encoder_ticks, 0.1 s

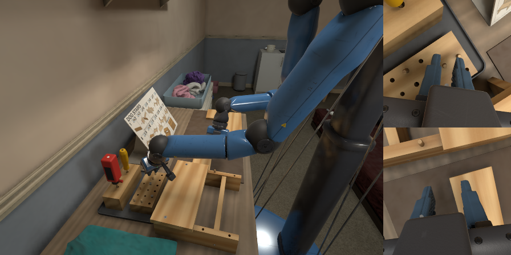R joints -25 -12 102 18 -75 -62, 361 -12 114, 11 38 -92, 99 -11 8, 40. L joints -1 16 66 23 -61 -50, 603 133 103, 36 -34 -87, -69 -73 1, 20. Torso joints 833. Base. Camera 325 693 681, 16 -84 -52, -98 -19 0
1765,1915,3207,2254,1197,1339,40,2040,2226,2804,2307,1351,1481,20,833,0,0,2048

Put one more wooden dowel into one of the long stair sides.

1765,1915,3207,2254,1197,1338,40,2039,2225,2801,2306,1357,1478,20,833,0,0,2048
